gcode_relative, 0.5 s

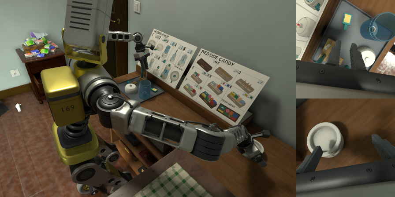R 622 -468 81, 66 -25 -71, -35 -94 0, 110. L 482 312 154, 16 -31 -94, -90 -44 0, 22. Base. Camera -99 -660 759, 43 67 -60, 87 -50 6

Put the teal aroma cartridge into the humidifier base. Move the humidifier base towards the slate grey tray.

T1 G91 G1 X3.9 Y13.7 Z0.9 A0.0 B0.0 C1.0 S110.0
T2 G91 G1 X3.0 Y-5.0 Z-17.0
